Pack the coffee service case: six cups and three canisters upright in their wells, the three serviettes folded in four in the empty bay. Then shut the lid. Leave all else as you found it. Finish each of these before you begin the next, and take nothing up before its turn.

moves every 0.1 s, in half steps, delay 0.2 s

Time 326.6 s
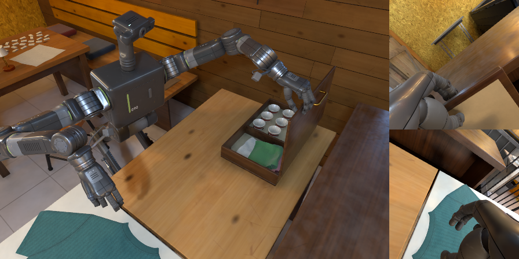C542 R432673364504600505566501425044t515517624i524576625m506576625r490540566l478539560e340646399 L587644435530592477427538557017t515469624i524438625m506438625r490460566l479461560e539624538

L480502519498500496500
L482504518497500495500
L486502513
L489500510497500499500
hold
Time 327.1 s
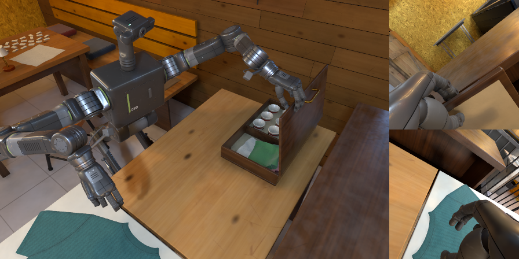C542 R432673364504600505566501425044t515517624i524576625m506576625r490540566l478539560e340645399 L583645439533591475428541556016t515469624i524438625m506438626r490460566l479461560e540624543

hold
hold
hold
L499498507499500498500
L495500512498502496500t500499500
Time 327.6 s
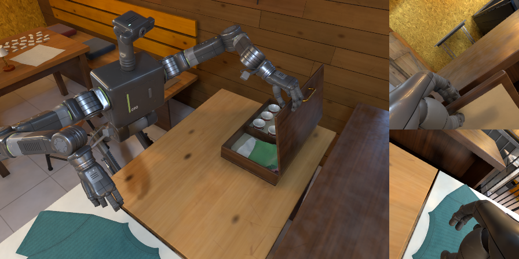C542 R432673364504600505566501424044t515517624i524576625m506576625r490540566l478539560e340645399 L581645440533591474428542555017t515469624i524438625m506438626r490460566l479461560e540624544

L489502514497502495500
L484504517496500495500
L478506519495500494500
L474508524495500494500
L471512527494500492500e500506531
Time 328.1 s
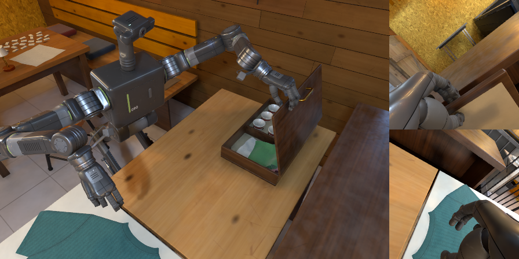C542 R432673364504600505566501425044t515517624i524576625m506576625r490540566l478539560e340645399 L578646442537589471430546555016t515469625i524438625m506438626r490460566l479461560e540626549

L467514529494500492500
L466518530493500490500
L466520530491500491500
L464524531491500491500
L464526531492500488500
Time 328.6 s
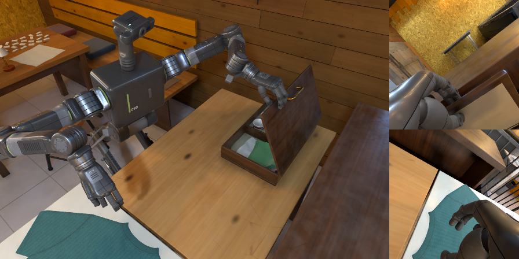C542 R432673364504600505566501424044t515517624i524576625m506576625r490540566l478539560e340645399 L570650449544583466434555551017t515469625i524438625m506438626r490460566l479461560e541629557

L464530531492500488500
L464532531490500489500
L466532530490500489500e500518522
L467534529492500488500
L469534528492500488500t500498499
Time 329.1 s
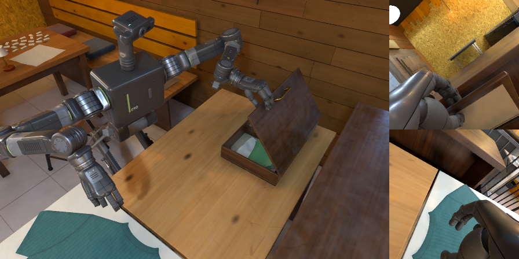C542 R432673364504600505566501425044t515517624i524576625m506576625r490540566l478539560e340646399 L561657456552576460440565547017t515470625i524438625m506438626r490460566l479461560e541635564

L468538526490500489500
L470540526490500489500
L472542525492500488500t500497499
L474542524492500488500
L474542524490500489500
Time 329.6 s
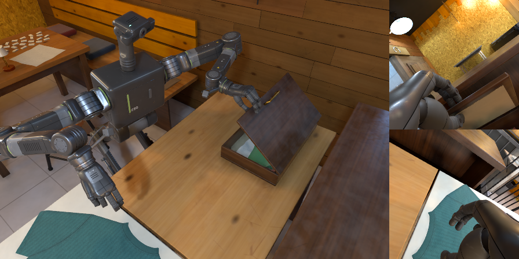C542 R432673364504600505566501424044t515517624i524576625m506576625r490540566l478539560e340646399 L554667462559567454448575541018t515470624i524438625m506438626r490460566l479461560e542642567

L476544523490500489500e505522493
L478540519493500490500t501496500e505522488
L481538516493500490500e508524489
L483538515494500492500e507536492
L486536513494500492500e506540495
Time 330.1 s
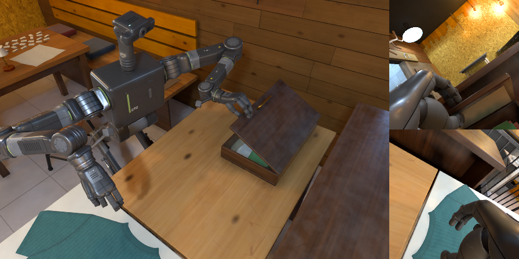C542 R432673364504600504566501425044t515517624i524576625m506576625r490540566l478539560e340646399 L548677466565557450455582535017t515470625i524438625m506438626r490460566l479461560e544649566

L488534512494500492500
L490532512495500494500t500496499
L491528509495500494500
L493524508496500495500e502528495
L495520507496500495500e501530497
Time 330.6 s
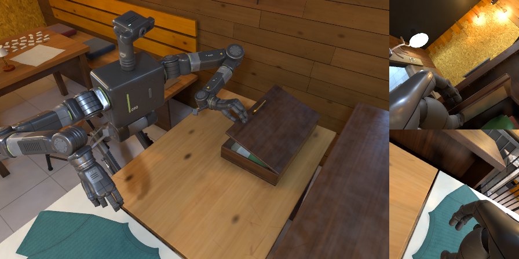C542 R432673364504600505566501425044t515517624i524576625m506576625r490540566l478539560e340645399 L545685468568551447460586532017t515469625i524438625m506438626r490460566l479461560e545656564

L496514506e499524503
L497508504e499518503
L497502504499500498500e500508500
Lt501496499
Lt501496498
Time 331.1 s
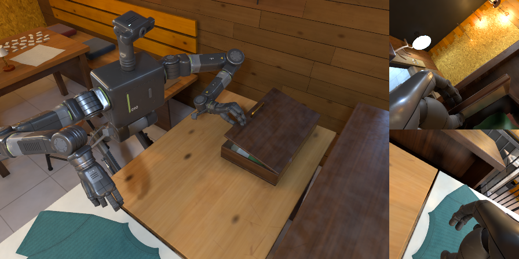C542 R432673364504600504566501424044t515517624i524576625m506576625r490540566l478539560e340645399 L544690469569548446462588530016t515469625i524438625m506438626r490460566l479461560e545662564

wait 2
L497500504
L495504504497500499500
L494510505
L495514507496500497500e499520498
L495518507t500497500e496528502
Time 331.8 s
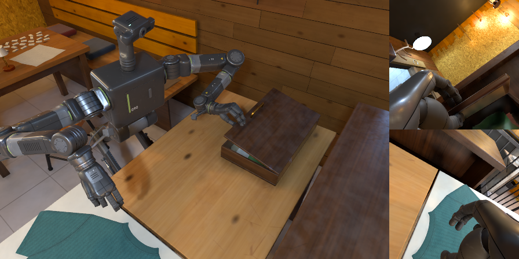C542 R432673364504600505566501425044t515517624i524576625m506576625r490540566l478539560e340646399 L544691469570547446463588529016t515468624i524438625m506438626r490460566l479461560e545664563

L495520507496500497500
L495520507498500496500
L495520507498500496500
L496516506
L496516506497500499500e497518499
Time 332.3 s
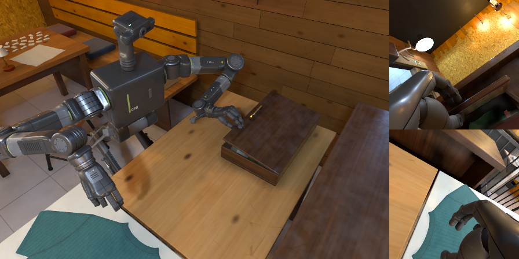C542 R432673364504600505566501424044t515517624i524576625m506576625r490540566l478539560e340646399 L543696470571544445465590527016t515469624i524438625m506438626r490460566l479461560e545669562

L496512506e495520504
L495510507499500498500e495520504
L495506507499500498500
L495506507
L495502507
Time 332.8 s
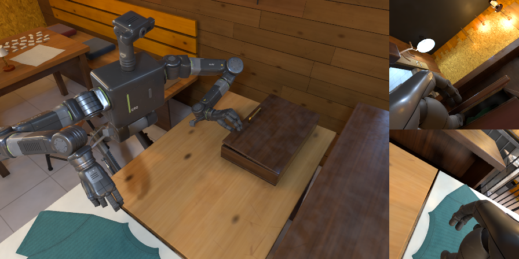C542 R432673364504600505566501424044t515517624i524576625m506576625r490540566l478539560e340646399 L542699471572542444467591526016t515469624i524438625m506438626r490460566l479461560e544674563

L493500508
L493500508
L495502507
L494502505
L494500505
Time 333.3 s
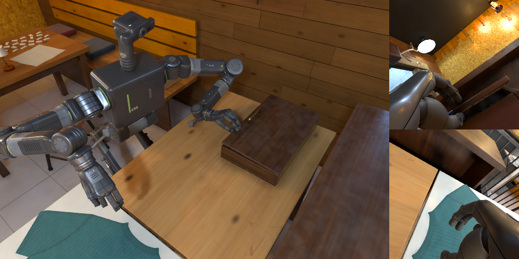C542 R432673364504600505566501425044t515517624i524576625m506576625r490540566l478539560e340646399 L540700472572542444467591526016t515468624i524438625m506438626r490460566l479461560e544674563

L495500507t500499500
L496500506e496508506
L496502506e495512507
Lt500501500e495512507
L498502505
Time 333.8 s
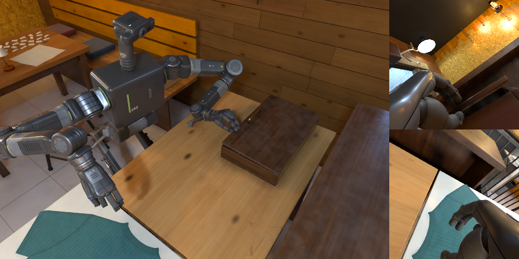C542 R432673364504600505566501424044t515517624i524576625m506576625r490540566l478539560e340646399 L539701473572542444467591526014t515467624i524438625m506438626r490460566l479461560e543676564

L496502506
L496500506t500503501
L496498506
L496498506t500503501
Lt500501500
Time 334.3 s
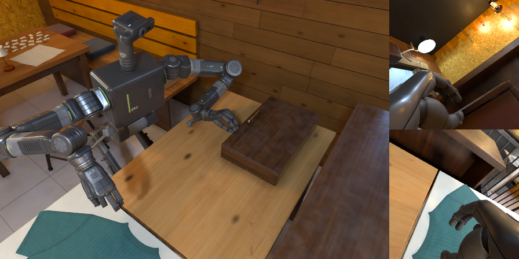C542 R432673364504600505566501425044t515517624i524576625m506576625r490540566l478539560e340646399 L538701474572542444467591526015t515467624i524438625m506438626r490460566l479461560e543677565

L497498504
hold
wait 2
L500498504t500505500i500495500m500495500
L498498505t500510500i500489500m500489500
L496500506t500515500i500485500m500484500
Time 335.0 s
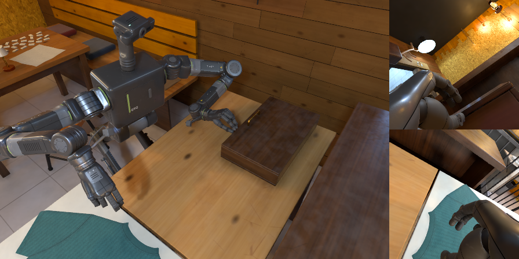C542 R432673364504600505566501425044t515517624i524576625m506576625r490540566l478539560e340646399 L537701474572542444467591526016t515469625i524438625m506438626r490460566l479461560e543677565

L495500504t500513500i500487500m500487500
L495498504
L496498506
L496498506
L496498506
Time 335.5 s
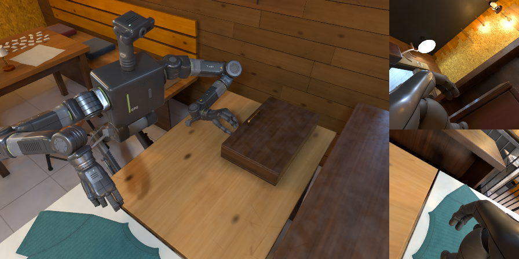C542 R432673364504600505566501424044t515517624i524576625m506576625r490540566l478539560e340646399 L536701475572542444467591526051t515486625i524420625m507420626r490460566l479461560e542678565

L495498504
L496498506
hold
hold
hold
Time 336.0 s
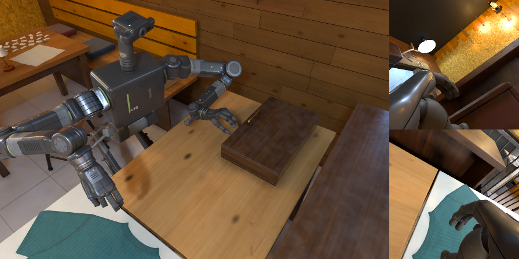C542 R432673364504600505566501424044t515517624i524576625m506576625r490540566l478539560e340646399 L536701475572542444467591526052t515486625i524420625m507420626r490460566l479461560e542678565

B496499500
B485496500
B469492500
B455488500
B446485499
L493496503 B445485499
